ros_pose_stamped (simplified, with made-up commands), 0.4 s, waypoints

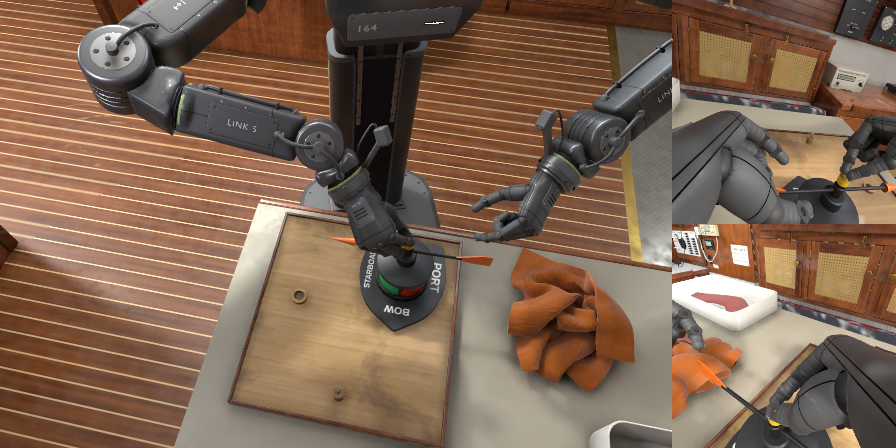R 488 -46 155, 0 64 -77, 100 0 -1, 0, tips 13 33 104, 14 42 105, 5 37 62, -9 34 55, -18 32 50. L 485 60 182, -14 -81 -57, -99 17 0, 24, tips 13 -14 104, 13 -64 105, 5 -36 62, -9 -33 55, -18 -33 50. Base. Camera 878 -192 842, -53 5 -85, 11 99 -1
right_pose: {position: {x: 0.4878, y: -0.0463, z: 0.1549}, orientation: {x: -0.666, y: -0.664, z: -0.239, w: 0.243}}
right_gripper: {position: 0.0000}
right_thumb: {thumb_x: 0.0126, thumb_y: 0.0333, thumb_z: 0.1044}
right_index: {index_x: 0.0142, index_y: 0.0423, index_z: 0.1051}
right_middle: {middle_x: 0.0049, middle_y: 0.0370, middle_z: 0.0618}
right_ring: {ring_x: -0.0087, ring_y: 0.0338, ring_z: 0.0552}
right_little: {little_x: -0.0179, little_y: 0.0325, little_z: 0.0496}
left_pose: {position: {x: 0.4855, y: 0.0598, z: 0.1820}, orientation: {x: 0.571, y: -0.679, z: 0.298, w: 0.353}}
left_gripper: {position: 0.0239}
left_thumb: {thumb_x: 0.0129, thumb_y: -0.0137, thumb_z: 0.1042}
left_index: {index_x: 0.0130, index_y: -0.0642, index_z: 0.1053}
left_middle: {middle_x: 0.0053, middle_y: -0.0362, middle_z: 0.0619}
left_ring: {ring_x: -0.0086, ring_y: -0.0333, ring_z: 0.0552}
left_little: {little_x: -0.0182, little_y: -0.0327, little_z: 0.0501}
base: {forward: 0.0000, left: 0.0000, turn_left: 0.000}

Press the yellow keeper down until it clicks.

right_pose: {position: {x: 0.4877, y: -0.0467, z: 0.1389}, orientation: {x: -0.666, y: -0.664, z: -0.239, w: 0.243}}
right_thumb: {thumb_x: 0.0134, thumb_y: 0.0414, thumb_z: 0.1021}
right_index: {index_x: 0.0157, index_y: 0.0337, index_z: 0.1020}
right_middle: {middle_x: 0.0049, middle_y: 0.0371, middle_z: 0.0579}
right_ring: {ring_x: -0.0086, ring_y: 0.0348, ring_z: 0.0512}
right_little: {little_x: -0.0174, little_y: 0.0335, little_z: 0.0472}
left_pose: {position: {x: 0.4852, y: 0.0598, z: 0.1821}, orientation: {x: 0.571, y: -0.679, z: 0.298, w: 0.353}}
left_gripper: {position: 0.0243}
left_thumb: {thumb_x: 0.0133, thumb_y: -0.0130, thumb_z: 0.1041}
left_middle: {middle_x: 0.0053, middle_y: -0.0362, middle_z: 0.0620}
left_ring: {ring_x: -0.0086, ring_y: -0.0334, ring_z: 0.0546}
left_little: {little_x: -0.0179, little_y: -0.0327, little_z: 0.0501}
